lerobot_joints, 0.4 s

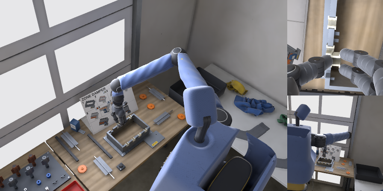R joints 89 40 -110 103 -71 -5 -24, 725 -223 125, -1 0 -100, -100 6 1, 11, tips 0 -16 176, 15 17 177, -15 18 177. Torso joints 899. Base. Camera -164 689 1736, 42 -55 -72, -76 -64 5
{"j1.pos": 88.9, "j2.pos": 39.8, "j3.pos": -109.5, "j4.pos": 103.2, "j5.pos": -70.6, "j6.pos": -5.4, "j7.pos": -23.9, "grip.pos": 7, "thumb_x.pos": 0.0, "thumb_y.pos": -15.8, "thumb_z.pos": 176.1, "index_x.pos": 15.2, "index_y.pos": 17.4, "index_z.pos": 177.0, "middle_x.pos": -15.2, "middle_y.pos": 18.0, "middle_z.pos": 177.3, "t1.pos": 898.7, "forward.pos": 0.0, "left.pos": 0.0, "turn_left.pos": 0.0}

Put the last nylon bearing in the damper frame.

{"j1.pos": 87.1, "j2.pos": 34.6, "j3.pos": -108.3, "j4.pos": 99.9, "j5.pos": -70.6, "j6.pos": -6.0, "j7.pos": -20.2, "grip.pos": 0, "thumb_x.pos": 0.0, "thumb_y.pos": -7.6, "thumb_z.pos": 172.9, "index_x.pos": 15.2, "index_y.pos": 13.2, "index_z.pos": 175.4, "middle_x.pos": -15.2, "middle_y.pos": 13.0, "middle_z.pos": 175.4, "t1.pos": 898.5, "forward.pos": 0.0, "left.pos": 0.0, "turn_left.pos": 0.0}
